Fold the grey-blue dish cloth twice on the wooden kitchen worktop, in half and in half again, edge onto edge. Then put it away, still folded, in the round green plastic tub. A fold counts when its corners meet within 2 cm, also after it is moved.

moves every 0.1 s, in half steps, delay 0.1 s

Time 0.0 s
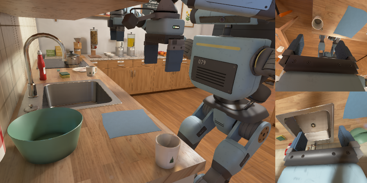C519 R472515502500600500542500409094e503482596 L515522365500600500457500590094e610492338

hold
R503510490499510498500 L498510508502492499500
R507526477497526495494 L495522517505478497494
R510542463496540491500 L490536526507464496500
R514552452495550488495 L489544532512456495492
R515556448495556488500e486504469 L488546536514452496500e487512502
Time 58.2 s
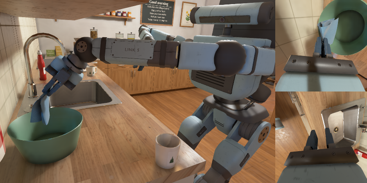C519 R502554505465580452419448472025e515501626 L430549381432572486570570515005e561516374

hold
hold
hold
hold
hold
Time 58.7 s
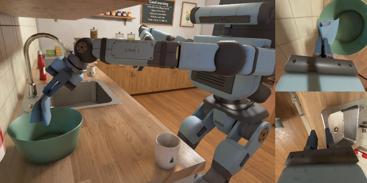C519 R502554505465580452419448472025e515501626 L430550381432572486570570515005e561516374

hold
hold
hold
hold
hold
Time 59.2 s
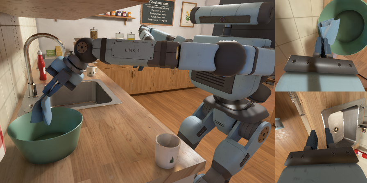C519 R502554505465580452419448472025e515501626 L430550381432572486570570515005e561516374

hold
hold
hold
hold
hold
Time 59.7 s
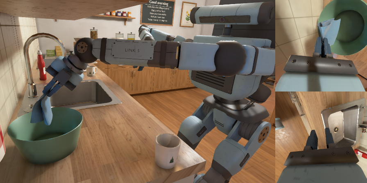C519 R502554505465580452419448472025e515501626 L430550381432572486570570515005e561516374

hold
hold
hold
hold
L488522499499498502500
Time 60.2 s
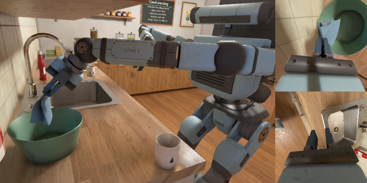C519 R501554505465580452419448472025e515501626 L430550381432572486570570515005e561516374

L476546497499498504500
L468562497498500506500
L466566494498500506500
L466566494498498506500
L466560494498498506500
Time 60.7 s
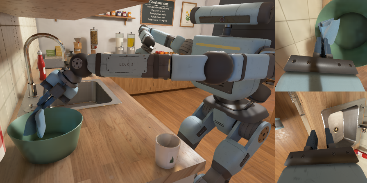C519 R501554505465580452419448472025e515501626 L424562380429569485568572515005e557525381

L468550495498500506500
L478540496
L506530500501500498500
L532522505500500494500e526488432
L547518503502500486500e529478427
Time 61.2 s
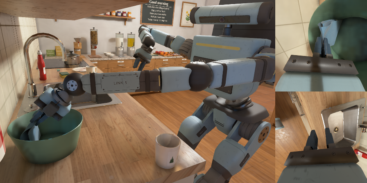C519 R501554505465580451419448472025e515501626 L419576379428567484566574515005e553534389

L550520508506500479500
L541520510506500473500
L534520506507500469500
L526518505507500467500
L520516504507500469500
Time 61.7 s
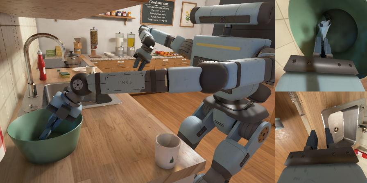C519 R501554505465580452419448472025e515501626 L431581381445583488581556518005e555532385

L515514504506500471500
L513514504505500474500
L510508503502500484500
L504502501
hold
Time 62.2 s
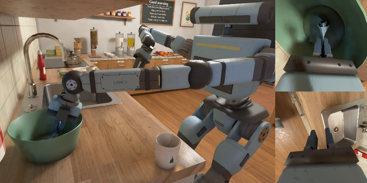C519 R501554505465580452419448472025e515501626 L434584382464593492591537520005e550534398

hold
hold
hold
L501498498
hold
L500498500
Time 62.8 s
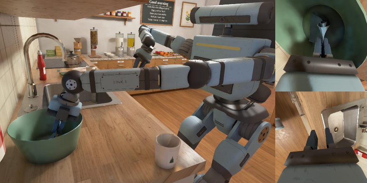C519 R502554505465580452419448472025e515501626 L434584382464593491591537520005e550534398

hold
hold
hold
L500500500500500500518
hold
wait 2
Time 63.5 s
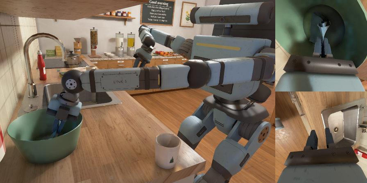C519 R501554505465580452419448472025e515501626 L434584382463593491591538520021e550534399

hold
hold
hold
hold
L506478502
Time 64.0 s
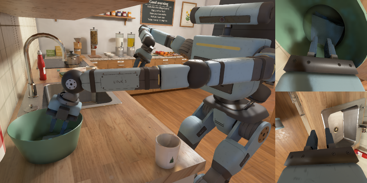C519 R501554505465580452419448472025e515501626 L434584382464593492591537520023e550534399

L510454501
L513438498496498505500
L511430499491494510500e524450438
L505434495483490516500e521448450
L498442493475486522500e521450464
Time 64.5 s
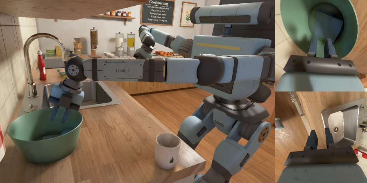C519 R502554505465580452419448472025e515500626 L436572382460591487589541520023e554525385

L492452485472484525500
L488452478472484525500
L489456474473486523500
L490460476474488524500
L491468481479488521500
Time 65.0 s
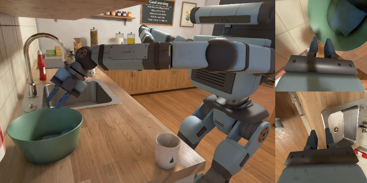C519 R501554505465580452419448472025e515501626 L434556376444571457572567517023e558513380

L492476485484490514500
L496486493490496507500
L499494498
hold
hold
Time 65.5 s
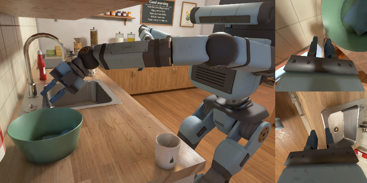C519 R502554505465580452419448472025e515501626 L433551374440560447564575513023e558512381

hold
hold
hold
hold
hold
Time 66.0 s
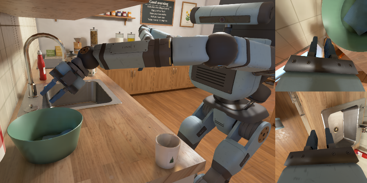C519 R502554505465580452419448472025e515501626 L433552374440560447564575514023e558512381

hold
hold
hold
hold
hold
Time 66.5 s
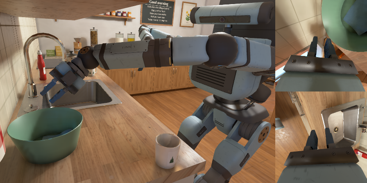C519 R501554505465580452419448472025e515501626 L433552374440560447564575514023e558512381

done
